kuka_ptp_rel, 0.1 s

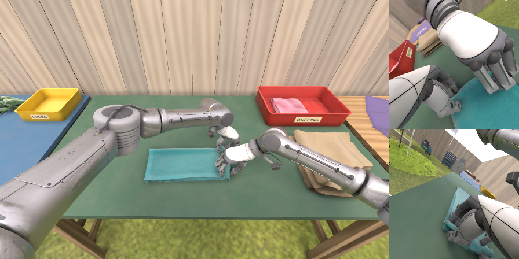R joints 36 49 -47 107 91 -56 -46, 553 -131 20, 0 18 -98, 0 98 18, 20, tips 16 33 134, 25 70 135, 7 68 136, -12 67 131. L joints 76 10 -82 60 95 -52 -32, 663 -132 19, 0 17 -98, 0 98 17, 20, tips 16 -32 134, 25 -70 135, 6 -66 136, -12 -65 132. Torso joints 742. Base. Head 0 43. Camera 138 -2 646, 73 0 -68, 0 -100 0

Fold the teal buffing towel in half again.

R: PTP_REL {A1 -0.32, A2 -0.11, A3 0.54, A4 -0.27, A5 1.02, A6 0.24, A7 -0.89}
R: GRIP(11.0)
R: SET_thumb({thumb_x 0.4, thumb_y 2.5, thumb_z -0.1})
R: SET_index({index_x 0.0, index_y -1.3, index_z 0.0})
R: SET_middle({middle_x 0.8, middle_y -2.3, middle_z 0.0})
R: SET_ring({ring_x 0.0, ring_y -1.1, ring_z 0.0})
L: PTP_REL {A1 0.08, A2 -0.20, A3 -0.13, A4 -0.35, A5 -0.03, A6 -0.35, A7 -0.04}
L: GRIP(12.4)
L: SET_thumb({thumb_x 0.2, thumb_y -1.1, thumb_z 0.0})
L: SET_index({index_x 0.0, index_y 1.5, index_z -0.8})
L: SET_middle({middle_x 0.0, middle_y 1.4, middle_z 0.0})
L: SET_ring({ring_x 0.0, ring_y 1.6, ring_z 0.0})
